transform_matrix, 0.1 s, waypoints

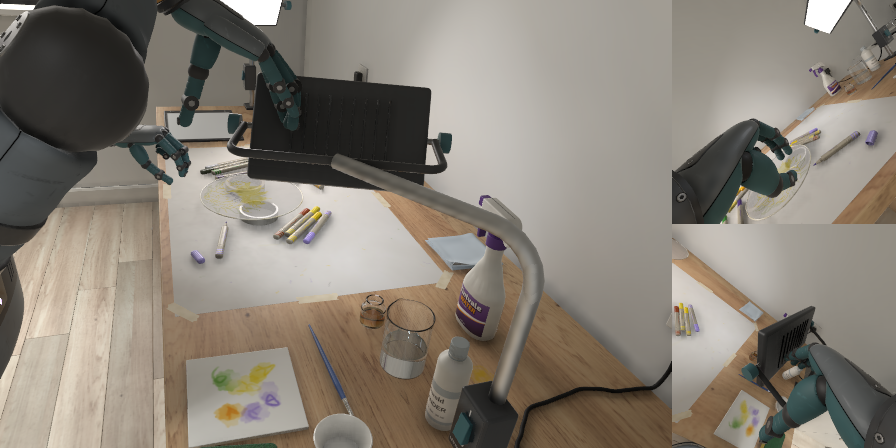R 377 65 1108, 0 0 -100, 100 0 0, 96, tips 15 -12 123, 21 106 124, 4 106 125, -13 107 122, -28 104 102. L 305 499 849, 55 -20 -81, -76 27 -59, 22, tips 15 -28 125, 24 -65 125, 7 -65 125, -10 -40 66, -21 -39 59. Camera 298 -516 1292, 30 82 -48, 95 -30 8
right matrix: 0.000 1.000 -0.003 0.377 1.000 0.000 -0.002 0.065 -0.002 -0.003 -1.000 1.108; gripper: 0.096; thumb: 0.015 -0.012 0.123; index: 0.021 0.106 0.124; middle: 0.004 0.106 0.125; ring: -0.013 0.107 0.122; little: -0.028 0.104 0.102
left matrix: -0.339 -0.761 0.553 0.305 -0.941 0.275 -0.198 0.499 -0.001 -0.588 -0.809 0.849; gripper: 0.022; thumb: 0.015 -0.028 0.125; index: 0.024 -0.065 0.125; middle: 0.007 -0.065 0.125; ring: -0.010 -0.040 0.066; little: -0.021 -0.039 0.059

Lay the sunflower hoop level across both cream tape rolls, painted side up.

right matrix: 0.000 1.000 -0.001 0.377 1.000 0.000 -0.001 0.065 -0.001 -0.001 -1.000 1.108
left matrix: -0.339 -0.756 0.560 0.305 -0.941 0.272 -0.203 0.498 0.002 -0.595 -0.803 0.852; gripper: 0.021; middle: 0.007 -0.064 0.125; ring: -0.010 -0.040 0.065
